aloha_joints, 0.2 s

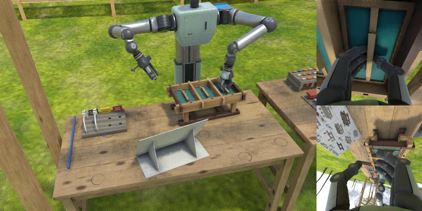R joints 127 95 -113 115 -74 24 -62, 450 -387 383, 29 51 -81, -95 9 -29, 34, tips 0 -27 145, 23 25 147, 0 25 147, -23 25 147. L joints 95 35 -118 123 -62 -10 86, 398 133 172, 1 -8 -100, -4 100 -8, 11, tips 0 16 144, 23 -12 147, 0 -12 147, -23 -12 147. Torso joints 829. Base. Camera 1954 -604 1251, -80 12 -59, 19 98 -6
[1.659, 0.619, -2.053, 2.147, -1.086, -0.170, 1.505, 0.08, 0.000, 0.016, 0.144, 0.023, -0.012, 0.147, 0.000, -0.012, 0.147, -0.023, -0.012, 0.147, 2.217, 1.654, -1.978, 2.013, -1.287, 0.425, -1.074, 0.27, 0.000, -0.027, 0.145, 0.023, 0.025, 0.147, 0.000, 0.025, 0.147, -0.023, 0.025, 0.147, 0.829, 0.000, 0.000, 0.000]

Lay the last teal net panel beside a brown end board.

[1.658, 0.617, -2.055, 2.145, -1.086, -0.172, 1.505, 0.09, 0.000, 0.016, 0.144, 0.023, -0.013, 0.147, 0.000, -0.013, 0.147, -0.023, -0.013, 0.147, 2.217, 1.654, -1.977, 2.013, -1.288, 0.425, -1.074, 0.27, 0.000, -0.026, 0.145, 0.023, 0.024, 0.147, 0.000, 0.025, 0.147, -0.023, 0.025, 0.147, 0.829, 0.000, 0.000, 0.000]
